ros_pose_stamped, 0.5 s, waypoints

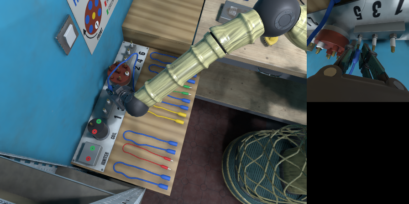R 1038 -125 107, 56 -43 -70, 61 79 0, 17. Camera 827 219 953, 4 -36 -93, -99 -15 2
pose: {position: {x: 1.0380, y: -0.1252, z: 0.1065}, orientation: {x: 0.297, y: 0.873, z: -0.124, w: 0.365}}
gripper: {position: 0.0168}

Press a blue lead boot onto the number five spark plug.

pose: {position: {x: 1.0370, y: -0.1258, z: 0.0794}, orientation: {x: 0.297, y: 0.873, z: -0.125, w: 0.366}}
gripper: {position: 0.0000}
